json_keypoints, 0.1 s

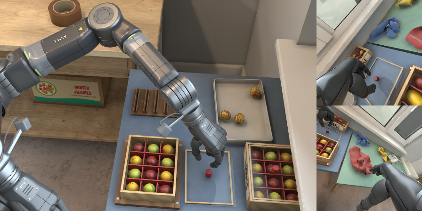R 429 -76 187, 0 0 -100, 100 -9 0, 96, tips 15 -12 123, 21 106 124, 4 106 125, -13 107 122, -28 104 102. L 692 261 73, -1 0 -100, -98 18 1, 16, tips 15 -25 124, 15 -68 125, 7 -44 74, -10 -40 65, -21 -40 59. Camera 801 -382 1034, -24 61 -76, 93 36 0
{"right": {"points": [429.7, -75.7, 307.0, 371.6, -70.4, 187.2, 487.1, -80.7, 186.9], "thumb": [15.0, -12.0, 123.1], "index": [21.1, 105.6, 124.2], "middle": [4.0, 106.3, 125.3], "ring": [-12.5, 106.7, 121.6], "little": [-28.1, 104.4, 102.2]}, "left": {"points": [693.2, 260.7, 192.9, 674.6, 263.9, 73.0, 709.9, 257.5, 72.8], "thumb": [15.3, -25.0, 124.0], "index": [15.3, -67.9, 124.9], "middle": [6.6, -43.9, 73.6], "ring": [-9.6, -39.5, 65.2], "little": [-21.3, -39.6, 59.3]}}

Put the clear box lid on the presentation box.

{"right": {"points": [429.7, -75.5, 307.0, 371.5, -70.2, 187.2, 487.1, -80.4, 186.8]}, "left": {"points": [706.4, 258.5, 173.3, 688.6, 261.7, 53.3, 724.1, 255.8, 53.3], "thumb": [15.3, -24.8, 124.0], "index": [15.5, -67.4, 125.4], "middle": [6.6, -43.6, 73.7], "ring": [-9.7, -40.4, 65.5], "little": [-20.8, -39.7, 58.6]}}
